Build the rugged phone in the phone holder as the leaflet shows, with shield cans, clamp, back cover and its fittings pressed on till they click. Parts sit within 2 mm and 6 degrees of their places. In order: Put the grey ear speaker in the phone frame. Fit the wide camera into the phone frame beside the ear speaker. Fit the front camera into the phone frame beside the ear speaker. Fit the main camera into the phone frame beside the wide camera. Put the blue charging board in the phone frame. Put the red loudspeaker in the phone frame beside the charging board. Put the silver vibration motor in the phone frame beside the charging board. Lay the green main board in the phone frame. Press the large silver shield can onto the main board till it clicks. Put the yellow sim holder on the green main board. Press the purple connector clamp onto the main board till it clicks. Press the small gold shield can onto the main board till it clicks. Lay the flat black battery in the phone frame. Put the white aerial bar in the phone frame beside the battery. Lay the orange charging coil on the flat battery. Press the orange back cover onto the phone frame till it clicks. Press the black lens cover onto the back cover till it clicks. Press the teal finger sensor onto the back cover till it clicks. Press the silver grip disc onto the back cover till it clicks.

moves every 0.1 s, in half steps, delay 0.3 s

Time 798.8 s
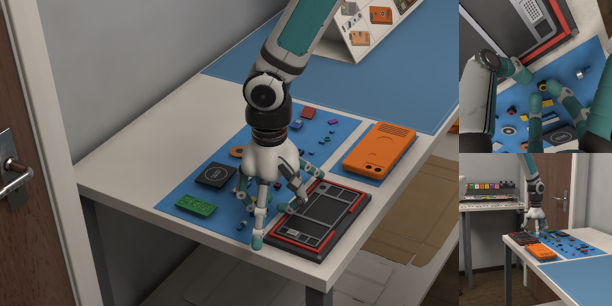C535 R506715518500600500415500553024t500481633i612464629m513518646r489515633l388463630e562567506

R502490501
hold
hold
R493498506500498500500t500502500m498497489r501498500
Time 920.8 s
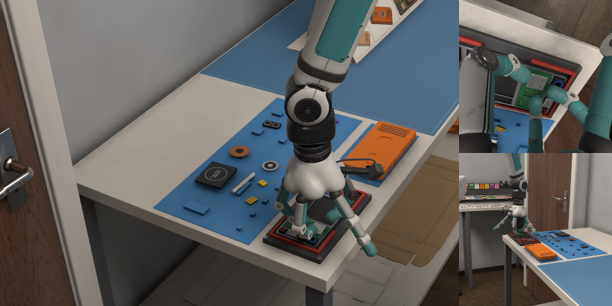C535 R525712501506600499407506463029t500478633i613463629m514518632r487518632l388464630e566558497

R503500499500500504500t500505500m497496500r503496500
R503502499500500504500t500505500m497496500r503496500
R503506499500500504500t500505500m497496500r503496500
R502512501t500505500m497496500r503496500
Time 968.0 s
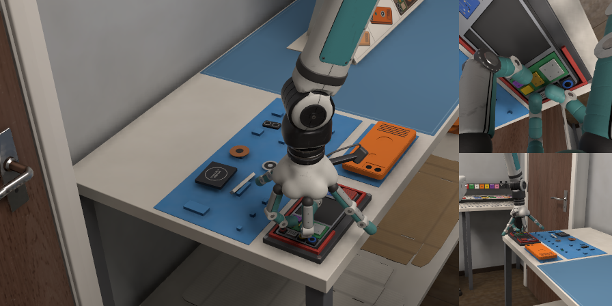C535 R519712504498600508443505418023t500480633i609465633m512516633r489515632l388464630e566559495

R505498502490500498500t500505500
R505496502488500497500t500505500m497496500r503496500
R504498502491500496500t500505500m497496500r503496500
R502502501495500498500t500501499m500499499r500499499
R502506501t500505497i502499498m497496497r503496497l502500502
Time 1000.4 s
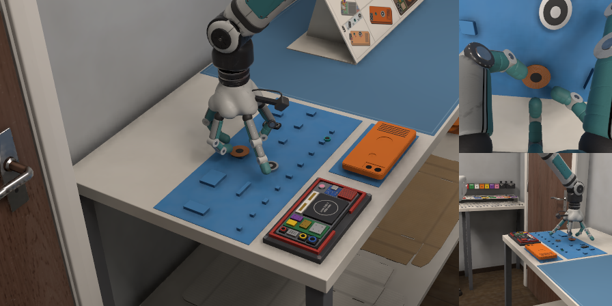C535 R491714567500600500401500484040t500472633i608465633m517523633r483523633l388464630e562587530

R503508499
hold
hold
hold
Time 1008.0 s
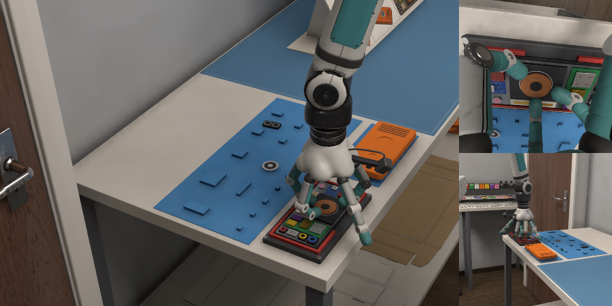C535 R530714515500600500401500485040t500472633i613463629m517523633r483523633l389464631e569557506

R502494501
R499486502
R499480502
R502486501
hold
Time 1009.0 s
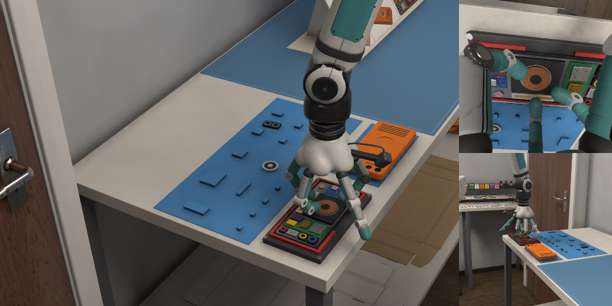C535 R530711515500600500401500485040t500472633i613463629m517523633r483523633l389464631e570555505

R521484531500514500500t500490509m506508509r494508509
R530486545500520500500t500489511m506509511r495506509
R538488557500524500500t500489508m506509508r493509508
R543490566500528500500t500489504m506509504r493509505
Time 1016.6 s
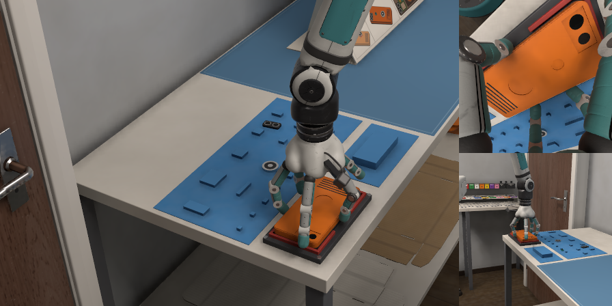C535 R525711514501600500416500555093t500444647i602467638m532544647r468544647l394466635e568557505

Rt500496500m503504500r497504500
Rt500497500i504499498l498499498
Ri507498495l496498496
Ri507498494l495498495
Rl496498496
Ri505498495l497499497
R503492499
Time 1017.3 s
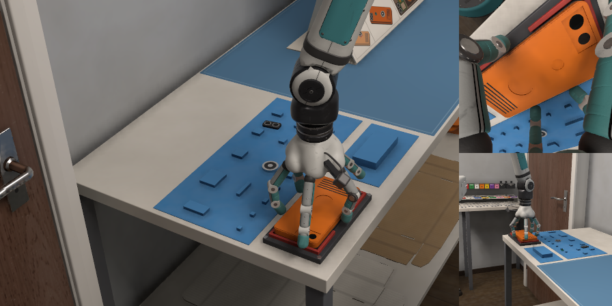C535 R525711514501600500416500555101t500441647i606465635m534548647r466548647l392465634e568557505

R503486499
R504484500i505498495
R504486500
R502490501l499500500
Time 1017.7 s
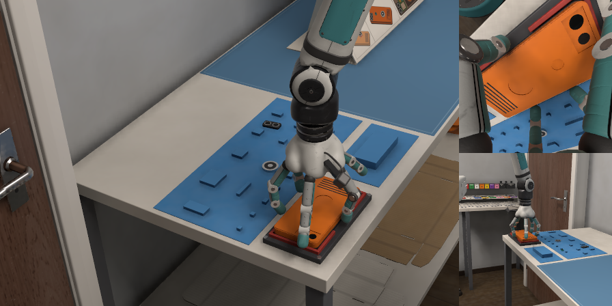C535 R525711514501600500416500555102t500441647i607465634m534548647r465548647l388463630e569557505

Ri502500498
hold
hold
R504498500t500501500i506498495m499499500r501499500
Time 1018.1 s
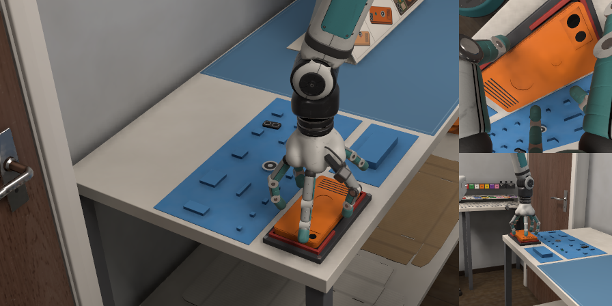C535 R525708514501600500416500555102t500441647i608464633m534548647r465548647l387463629e570555504

R504496500t500505500m497496500r503496500
R505494498t500508500m495493500r505493500
Rt500511500m494491500r506491500
R504496500t500511499m493490499r507491499
R504496500t500511495m493490495r507491495
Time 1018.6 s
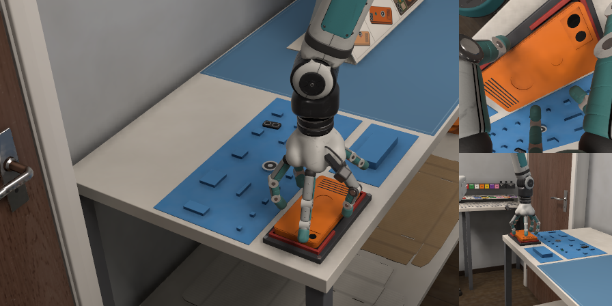C535 R525708514501600500416500555099t500442647i609464633m534547647r466547647l387463629e570555504

R504494500t500511491m493490491r507490491
R505494498t500511489m494491489r506491489
Rt500510491m494492491r506492491
R504496500t500509495m499500500r501499500
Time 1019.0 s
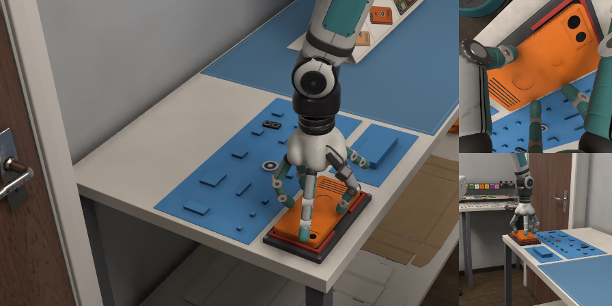C535 R525708513501600500416500555072t500456645i611464631m526535645r474536645l387463629e571554504

R504500500t500507498i499500500m496495499r504495499l503501503
R504504500t500496503i501500498m499499498r501499498l501500500
R504506500t500496499
R503506499t500498498m500499498r500499498l499500499
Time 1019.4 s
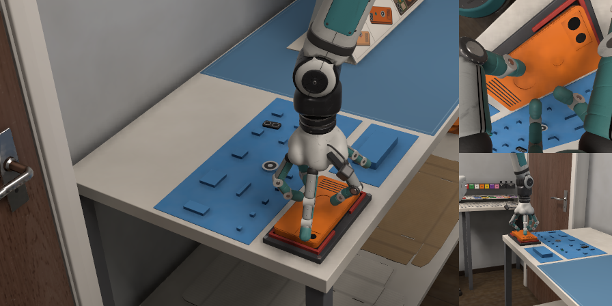C535 R526707513501600500416500555047t500469634i611464631m519526635r481526635l387463629e571554504

R503506499t500502497m499498499r501498499
R502508501t500503499
R502508501t500504498i503499497m497496497r503495497l498499498
R502506501t500510495i501500499m493491494r507491494l501500501
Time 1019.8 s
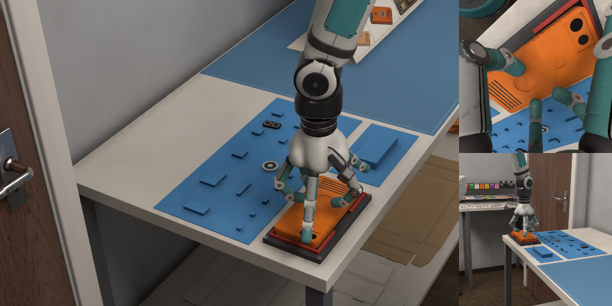C535 R526709513501600500416500555045t500468633i608465633m517524633r482525633l391464633e570555504

R503502499t500499501i504498496m500501501r500500501l497499497
R503502499t500498502r498503502
Rt500496503m504505503
Ri503499498
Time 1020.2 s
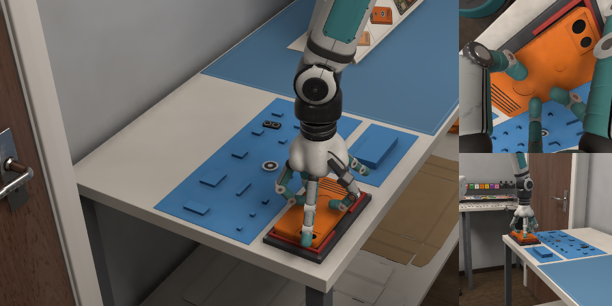C535 R526711513501600500416501555033t500474630i608465634m514520630r486519630l390464632e569556504

R504500502i504499496l497499497
R504504502i503499497
R502508501
R503512499
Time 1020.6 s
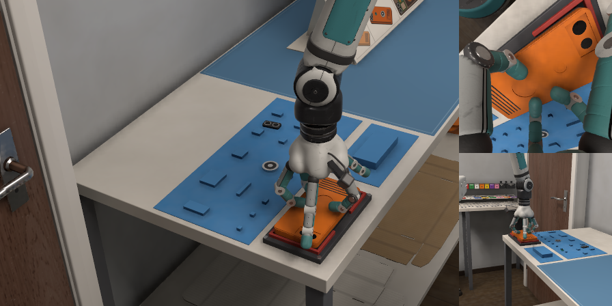C535 R526711513501600500416500555039t500472632i610464632m516523633r484522632l389464631e569556504

R503516499
R504524500r500501501
R504530500m500501502
R507534499t500501500m500501502l499500499
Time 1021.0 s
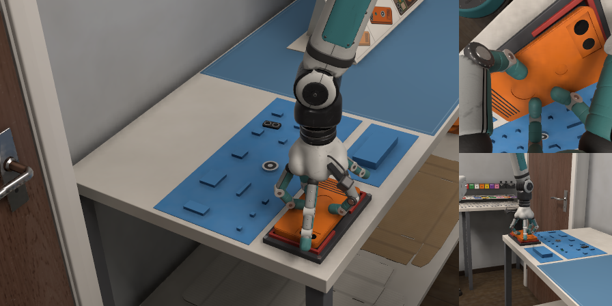C535 R526713513500600500416500555039t500472632i613463629m516522631r484522632l389464631e568558504

R507538499t500504499i496502504m498499501r502499501l501500501
R507540499t500508498i494502505m496496500r505496500l504501503
Rt500512496i494502505m494493498r507493498l505502505
Rt500510497i494502505m494493499r507494499l506502505
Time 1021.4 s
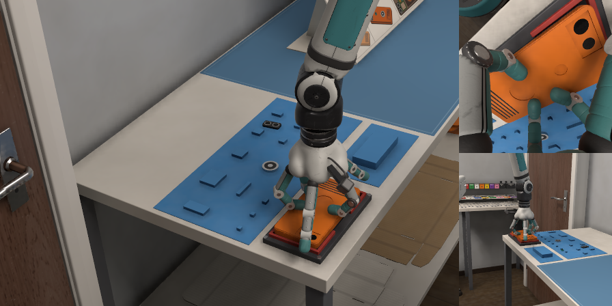C535 R526713513499600501416499555038t500472630i613463629m516521629r483521629l389464631e567558505

Rt500504501i494502505m497497502r504498502l506502505
R514532498t500499503i494502505m499500504r501501504l506502505
Rt500496505i494502504m501503506r499504506
Rt500494505i494502504m502504506r498505506
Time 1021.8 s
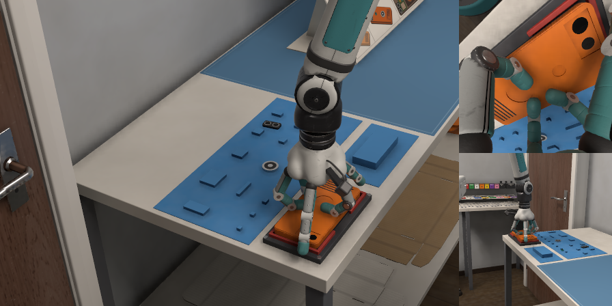C535 R525715513498600501416498555021t500483625i606465635m512515624r487514624l394466635e567559505

Rt500492506i495502503m503505507r498506507
Rt500491507i496501503m504506507r497507507
Ri498501501m504507507l499499499
R513524500t500491508i501500499m505507508r496508508l497499497
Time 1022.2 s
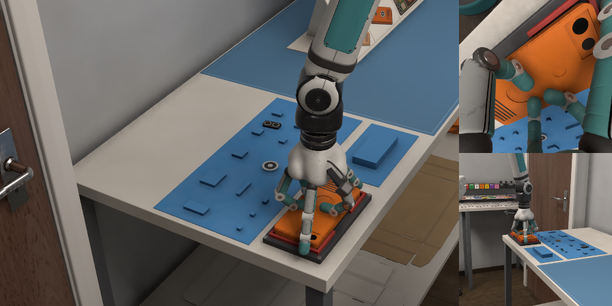C535 R525715513498600502416497555019t500483625i599468640m511514624r488514624l399467640e567559504

R513496500i504498497l495498496
R508476501497500492500i505498496l493498495
R489474510492500488500t500494504i506498496l492497494
R476482518487500481500t500499501i511497491m501501502l490497492
R474492519486500478500t500498501i510497491m501502501r499502501
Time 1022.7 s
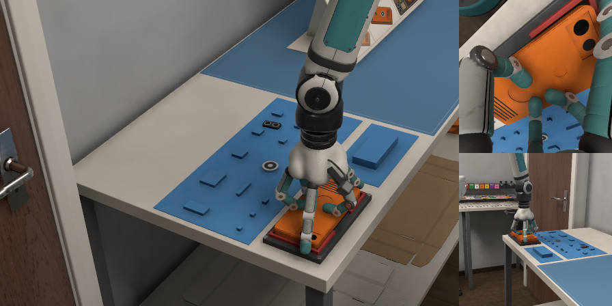C535 R526714513499600501416499555026t500479628i599468640m512517628r488517628l400467640e568558504

R477500516487500481500t500499500l496499496
R490506508l497499497
R499510502499500497500i501499499
R504510500i501499500
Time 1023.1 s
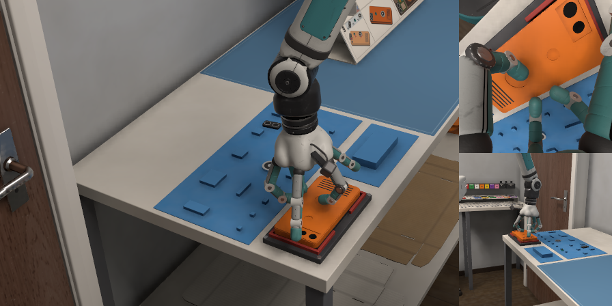C535 R522710516512599493417514554037t500473633i609465632m516521633r484522632l390464632e566561508

R504508500i500500501
Ri500500501
R503500499
R505498498
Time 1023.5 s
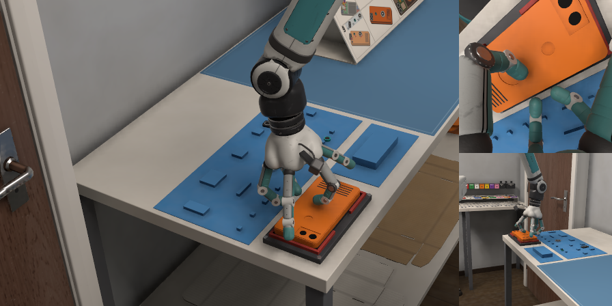C535 R520712517517598490418520553039t500472632i613463629m516523633r484523633l387464629e564565509

R505498498i501500499
hold
Ri502499498
R504498500
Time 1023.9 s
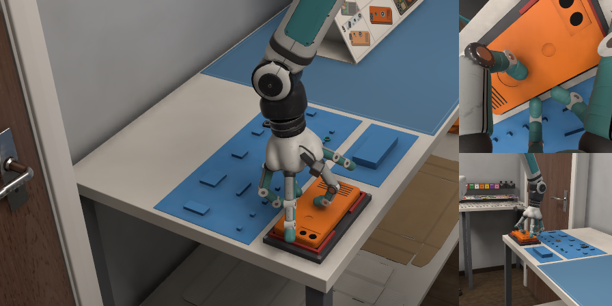C535 R521713517516598490418519554039t500472632i611464631m516523633r484523633l387463629e564565509

hold
R502496501i501500499
R500492500
R502486501
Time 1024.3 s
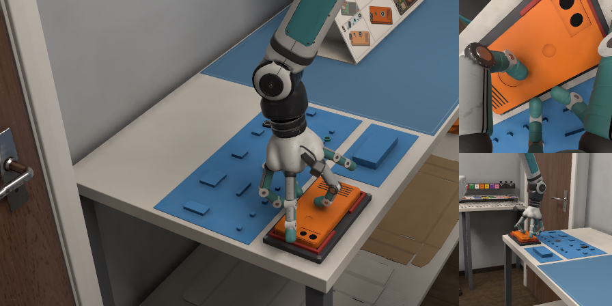C535 R521713517516598490418519554040t500472632i612463630m516523633r484523633l387463629e564565509

R505484498501500503500i502500498
R517486492506500511500i502499498
R527490484511500518500
R530494483514500522500
